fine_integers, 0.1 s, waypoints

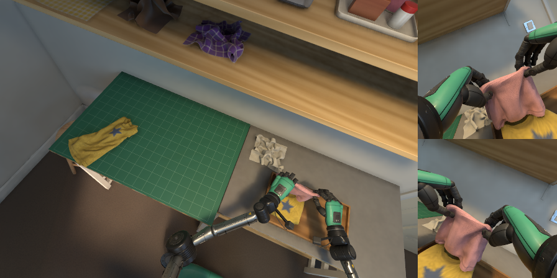R 673 -207 173, 65 37 -67, 68 11 72, 3, tips 17 43 122, 21 62 126, 4 61 126, -12 54 120, -27 56 109. L 685 -95 168, 64 -39 -66, -68 11 -73, 2, tips 16 -43 122, 22 -61 126, 4 -60 125, -13 -55 121, -27 -57 109. Base. Camera 260 228 1007, 48 9 -87, 39 -92 12
67306,-20659,17287,15727,20805,10717,308,1721,4344,12170,2150,6163,12590,435,6139,12559,-1244,5369,12011,-2707,5649,10907,68466,-9505,16843,-15667,20907,-10963,216,1649,-4309,12197,2193,-6064,12551,397,-5985,12503,-1298,-5456,12116,-2738,-5685,10910,0,0,0

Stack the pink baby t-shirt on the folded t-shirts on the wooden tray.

65269,-20975,15787,16075,21134,10360,45,1775,6026,11403,2062,4705,12029,438,5381,12207,-1241,5346,12000,-2721,5735,10909,66234,-9361,15343,-15937,21191,-10617,97,1798,-6024,11401,2058,-4618,12017,435,-5284,12202,-1299,-5452,12110,-2739,-5681,10911,16,48,-10
